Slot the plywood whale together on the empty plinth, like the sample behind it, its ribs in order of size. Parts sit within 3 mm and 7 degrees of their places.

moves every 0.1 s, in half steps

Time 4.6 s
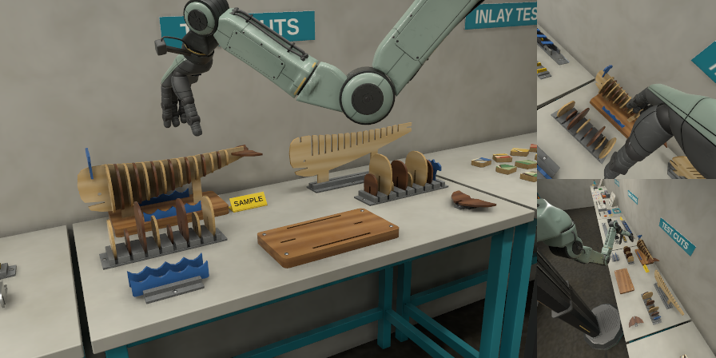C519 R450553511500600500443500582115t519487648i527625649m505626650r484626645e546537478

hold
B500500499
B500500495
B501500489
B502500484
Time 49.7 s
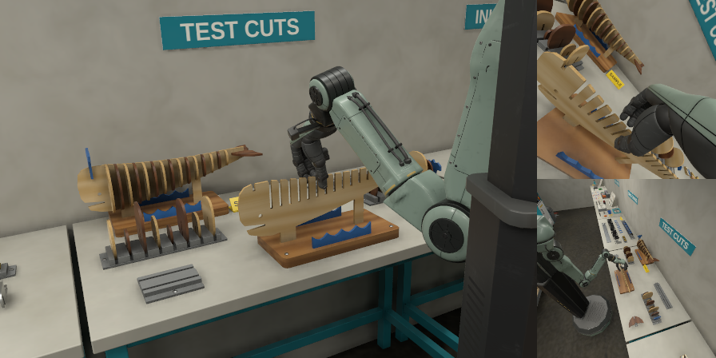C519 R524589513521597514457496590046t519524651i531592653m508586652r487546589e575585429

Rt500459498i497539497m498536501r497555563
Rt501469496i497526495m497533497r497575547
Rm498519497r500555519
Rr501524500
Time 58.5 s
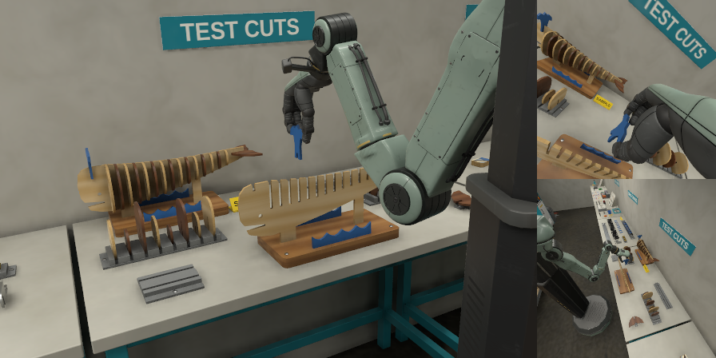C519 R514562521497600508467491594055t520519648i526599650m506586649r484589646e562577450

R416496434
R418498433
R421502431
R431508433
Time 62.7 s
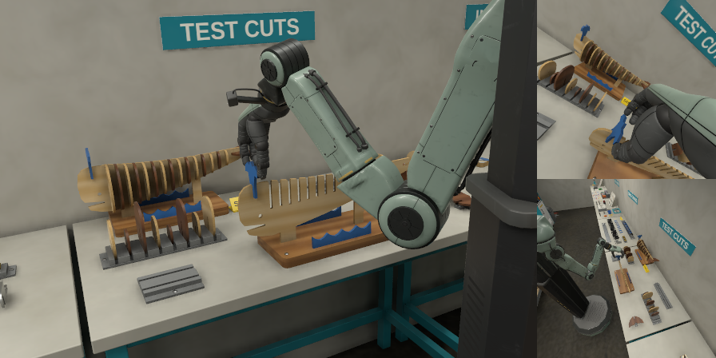C519 R491574497497600506466493594060t520517649i527602650m506589649r484591646e558580435

R562488558t500491500i500509500m500515501r500514500
R572492570t500489500i500510500m500516501r500515500
R579494575500500503500t500489500i500510500m500515500r500513500
R579498575t500489500m500512500r500511500
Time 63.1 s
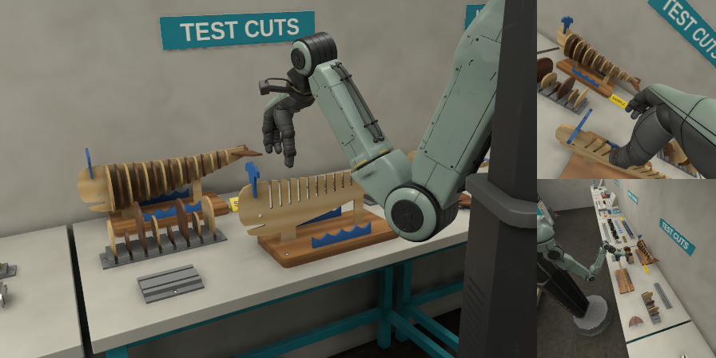C519 R506572512496600505466493594087t520505649i527614650m505607650r484608646e563580441

R579502575t500489500i500507500m500511500r500511500
R579504575500500500500t500490500i500505500m500511500r500511500
R579506575t500490499i500504500m500511500r500510500
R579508572501500502500i500504499m500508500r500508500
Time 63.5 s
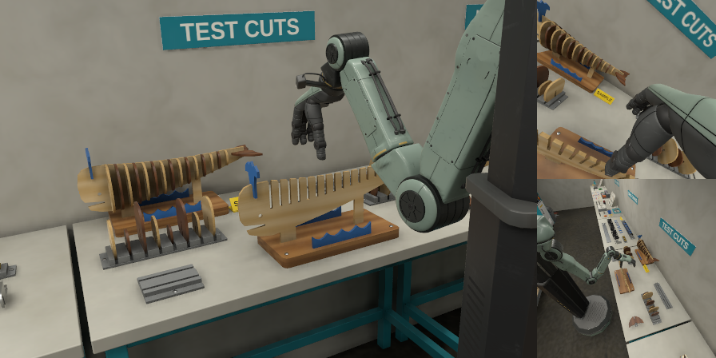C519 R524573529495600505465494594113t520490648i527622650m505622650r484622646e570580447

R579510572
R580512574500500503500
R579514575
R577514574
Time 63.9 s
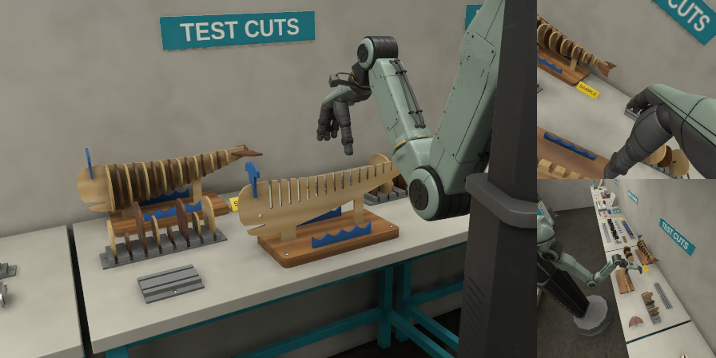C519 R542575545493600504465494593115t520487648i527625649m505626650r484627646e577578455

R577514574501500502500
R579514572
R579514572
R579516575500500500500
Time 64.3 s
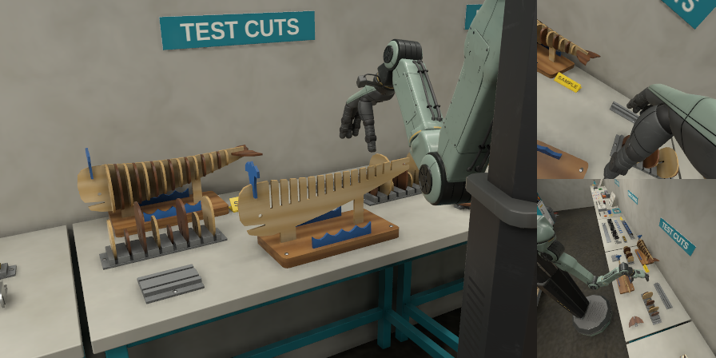C519 R559579561492600504465494593115t520487648i527625649m505626650r484627646e584575464

R576520575
R572524573501500502500
R561526566
R550526557
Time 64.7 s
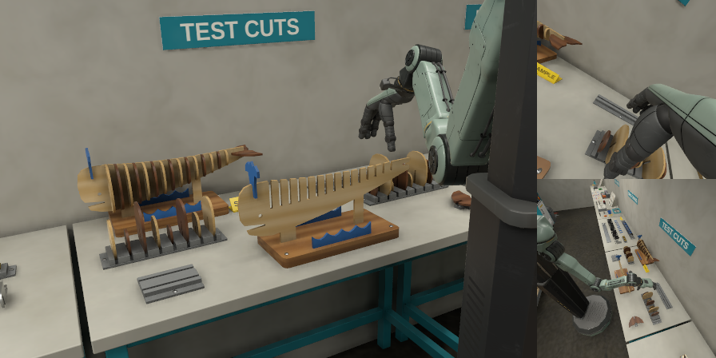C519 R575584577491600503464494593115t520487648i527625649m505626650r484627646e591569473

R532522538
R512518521
R502514512
R500510506
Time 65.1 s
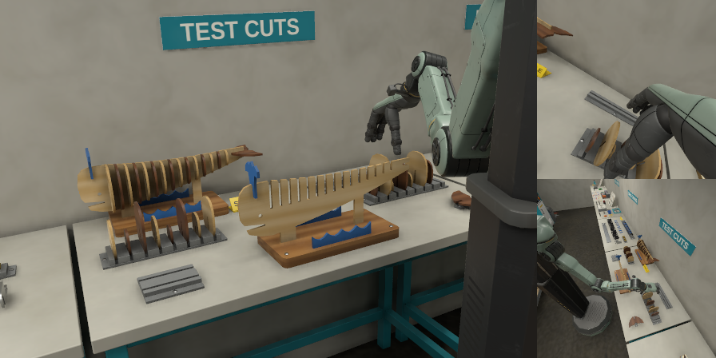C519 R580588583491600503464494593115t520487648i527625649m505626650r484627646e593567476

hold
hold
hold
R499538498t500507501i500497501m500497500r500496500
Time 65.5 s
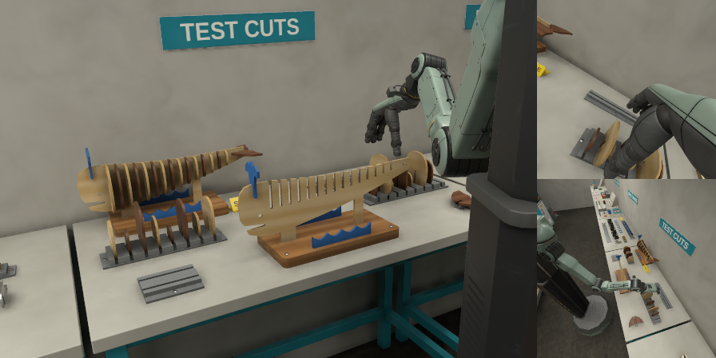C519 R580589584491600504464493593115t520487648i527625649m505626650r484627646e593567476

R499576498t500511501i500493501m500493500r500493500
R499582498t500512501i500490501m500490500r500490499
R500564500t500505500i500490500m500489500r500490499
R502542499t500504500i500496500m500495500r500496500
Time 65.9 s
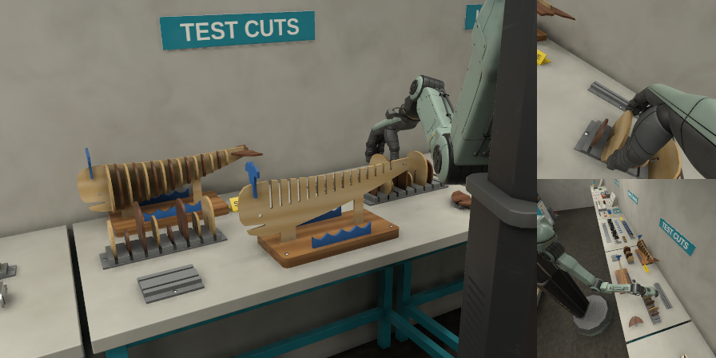C519 R579604584491600503464493593097t520499649i527615650m505615650r484616645e592570472

R502520499t499500500i500502500m500495500r500496500
Rt500506501i500497501m500499500r500495500
R500504500t500516501i500490501m500497500
Rt501525501i500484502m500495500
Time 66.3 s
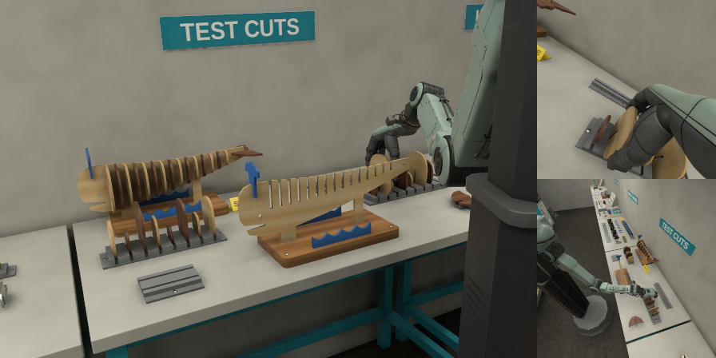C519 R580607583491600504464493593095t519500649i527616650m505611650r484610645e592570471

Rt501527500i500483501m500494500
Rt502526500i499482501m500495500r500499500
Rt502522500i499483501m500498500
Rt502518500i499484502m500501500
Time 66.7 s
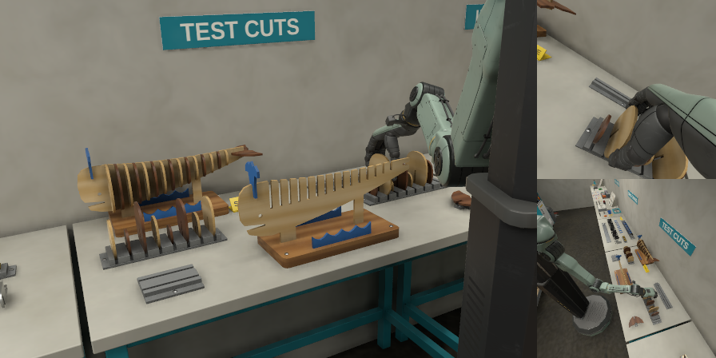C519 R580607583491600504464493593089t519503649i528618649m506605650r484609645e592570471

Rt502514500i499486502
Rt502515500i499483502
R500494500t503523500i499479502m500499500
R500486500t503524500i499478502m500498500
R500478500t503526499i499476501m500496499r500497500
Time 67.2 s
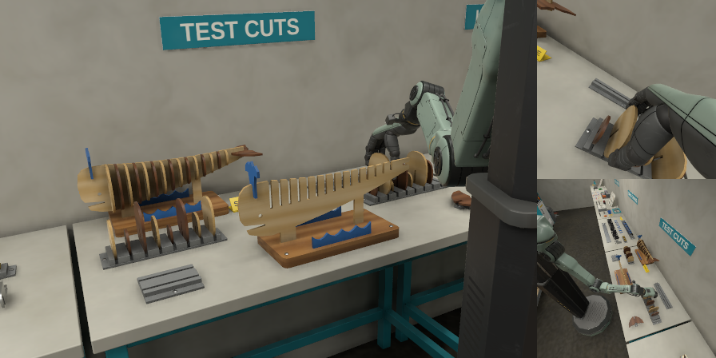C519 R580606583491600504464493593089t520503649i528618649m506605650r484609645e592570471

R500472500
R499458498
R495438497
R484418487
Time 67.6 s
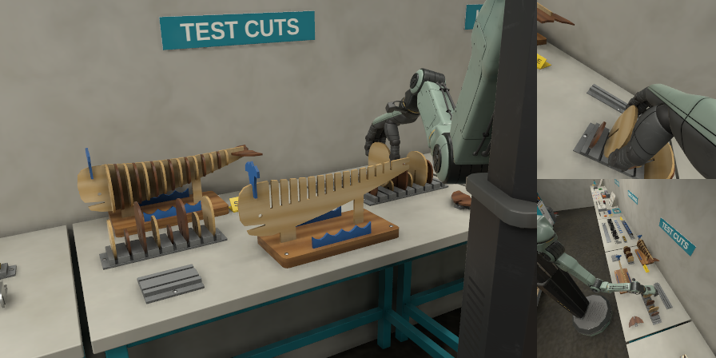C519 R579596583491600504464493593088t520503649i528618649m506603649r484606645e592569473

R472408476498500501500
R456412463
R443422454
R434436446
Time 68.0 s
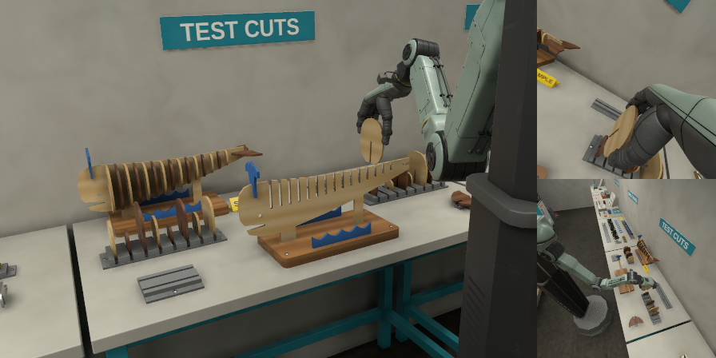C519 R570577576491599504465493593088t520503649i528618649m506602649r484606645e589568474

R427448441
R422460435
R419470432498500501500
R418476430
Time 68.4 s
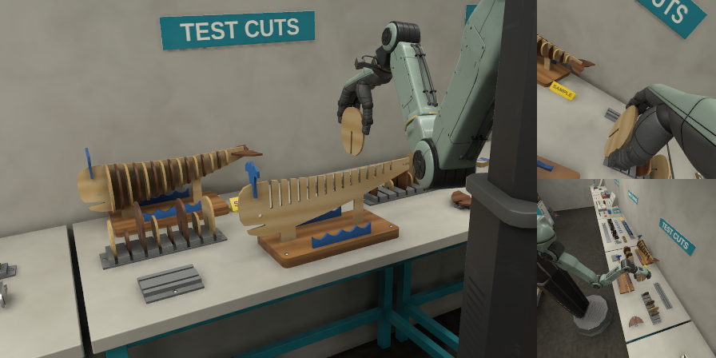C519 R554567562491599505465492593088t520503649i528618649m506602649r484606645e581571470

R418482430
R415484430
R415486430
R418484430500500500500
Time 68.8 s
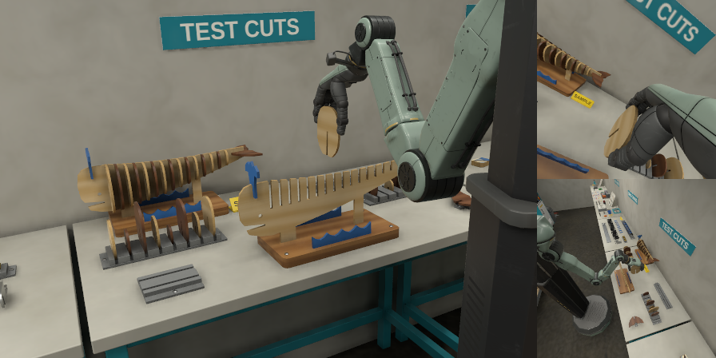C519 R535563547490599504465492593088t520503649i528618649m506602649r484606645e572574463

R419484432
R419484432
R420484429
R423486426
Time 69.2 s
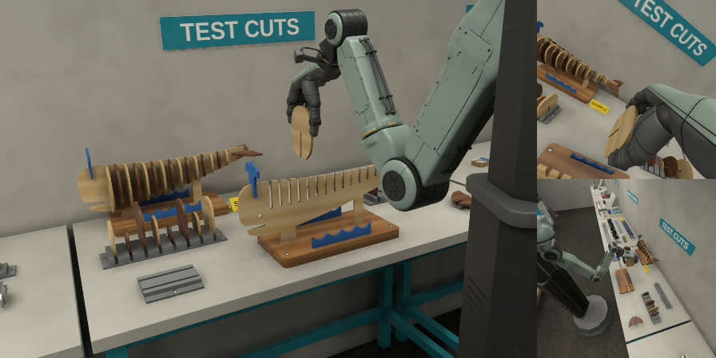C519 R517560531491599505465492594088t520503649i528618649m506602649r484606645e563575457

R424488425501498502500
R429492418
R438498416
R456506419
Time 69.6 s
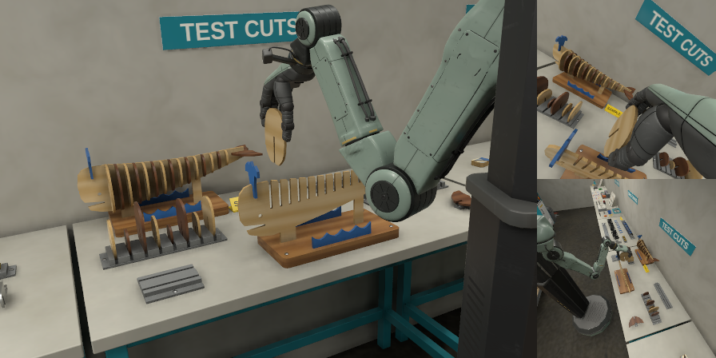C519 R501558513490599506465491593088t520503649i528618649m506602649r484606645e555576449

R472510427
R490510448
R501510470
R503508485
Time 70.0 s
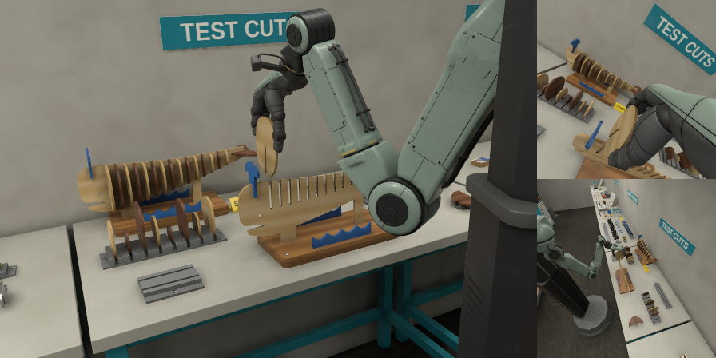C519 R498560501490599506465491593088t520503649i528618649m506602649r484606645e556578441

R504506492
R502502496
hold
hold
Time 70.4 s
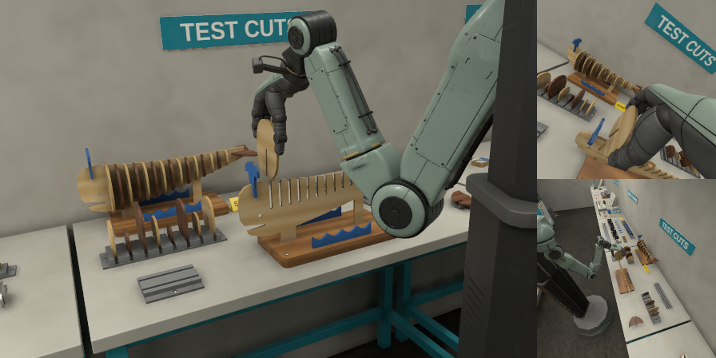C519 R498561500490599506465491593088t520503649i528618649m506602649r484606645e556579440

hold
R500504500497500497500
R500510500496500495500t504525499
R498516501496500495500
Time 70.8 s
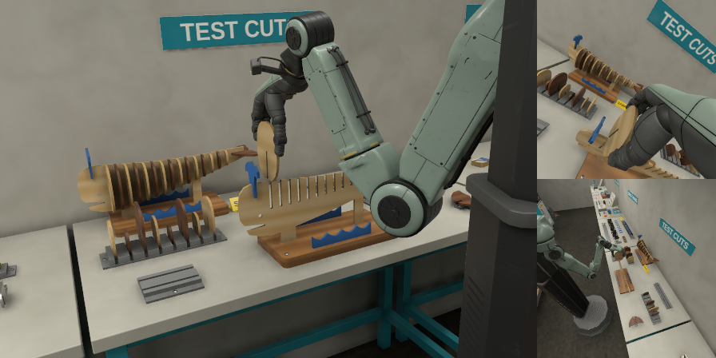C519 R498563500492600504465494593088t521503649i528617649m506602649r484606645e556578441

R498526501496500498500
R498552501497500500500
R500574500
R503568500
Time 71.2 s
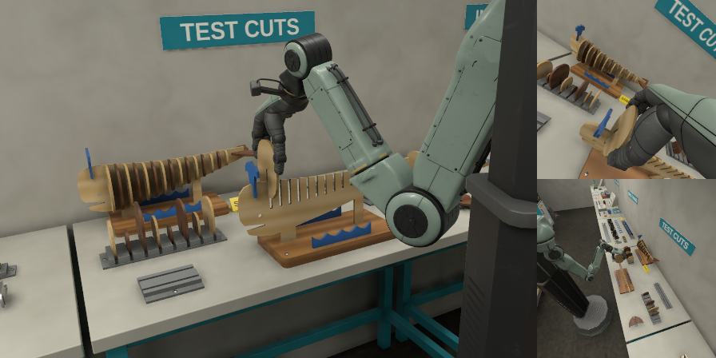C519 R498574500493600502464496593088t522503649i527618649m506602649r484606645e562581437

R502548499
R500532500
R500526500
R500520500t501525500i498475502
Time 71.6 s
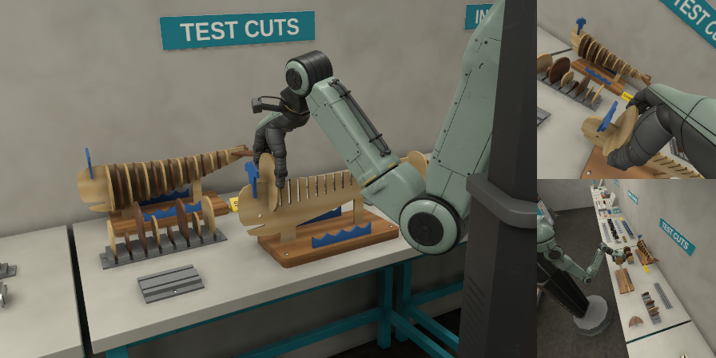C519 R498581500493600502465496593088t521503649i527618649m506602649r484606645e566583433

R500514500
hold
R500504500
hold
hold
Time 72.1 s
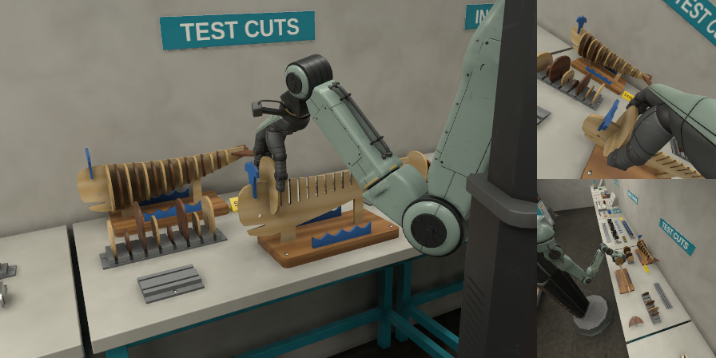C519 R498582500493600502465496593088t521503649i526617649m506602649r484606645e567583432

R502544499500498500500
R502582499501496502500t501526499i500475502
R502574499501496502500
R502546499
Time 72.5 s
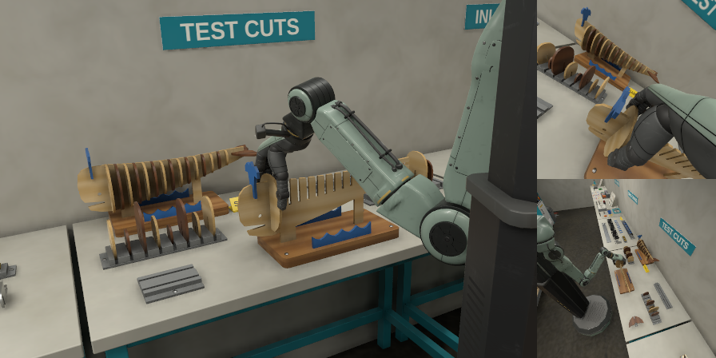C519 R498593500492600502462495593088t520503649i527618649m506602649r484606645e574585427

R500526500
R500516500
hold
hold
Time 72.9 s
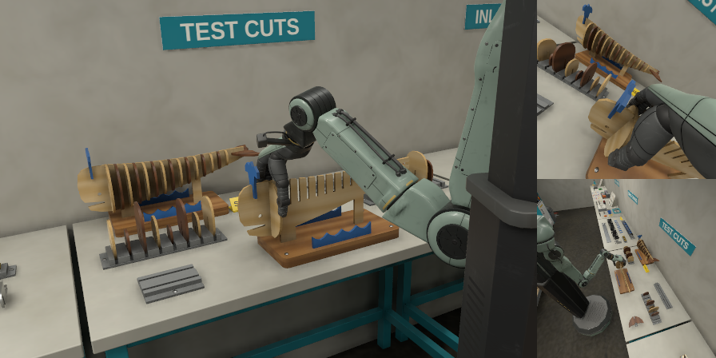C519 R498596500492600503462494592088t520503649i527618649m506602649r484606645e576585425

hold
Rt501513500i500487501
R500504500t500501500i500500501
R500502500t500499500i500501500m500501500r500501500
R500498500
R501490502t500499500i500499500m500502500r500502500
R501480502i500501500m500502500r500502500
